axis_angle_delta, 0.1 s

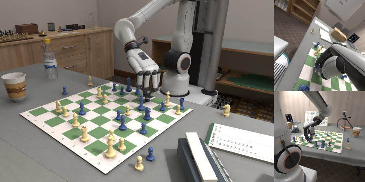R 389 52 42, 0 0 -100, 17 99 0, 3, tips 21 55 176, 34 78 178, 9 79 178, -14 57 90, -30 56 81. Base. Camera 1100 576 415, -71 -59 -38, -64 77 2

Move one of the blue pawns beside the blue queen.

position: 0.1 -0.1 1.6; gripper: 0.0; thumb: 0.1 0.6 -0.2; index: -0.1 -0.4 -0.2; middle: 0.0 -0.2 -0.1; ring: 0.0 0.0 -0.3; little: 0.1 0.1 -0.3
base: 0.0 0.0 0.0
